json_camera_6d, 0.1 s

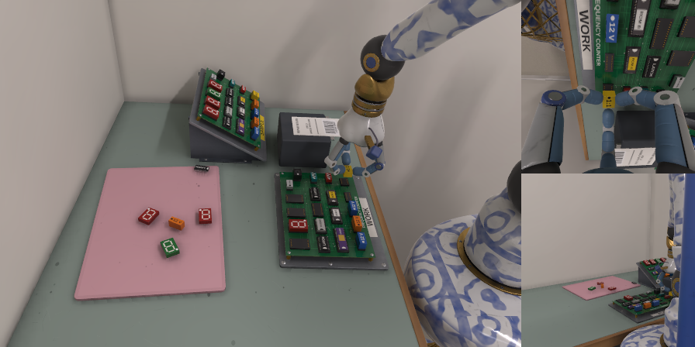R 182 -6 879, -10 76 64, -89 -36 29, 22, tips 0 -17 133, 15 11 131, -18 11 133. Base. Camera 594, 6 -77 -63
{"arm": {"position": [0.182, -0.006, 0.879], "rotation": [-0.449, 0.538, -0.714, -0.888, -0.361, 0.286], "gripper": 0.022, "thumb": [0.000, -0.017, 0.133], "index": [0.015, 0.011, 0.131], "middle": [-0.018, 0.011, 0.133]}, "base": [0.000, 0.000, 0.000]}

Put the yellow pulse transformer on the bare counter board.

{"arm": {"position": [0.181, -0.005, 0.881], "rotation": [-0.449, 0.538, -0.713, -0.887, -0.360, 0.288], "gripper": 0.007, "thumb": [0.000, -0.013, 0.131], "index": [0.013, 0.008, 0.130], "middle": [-0.018, 0.011, 0.133]}, "base": [0.000, 0.000, 0.000]}
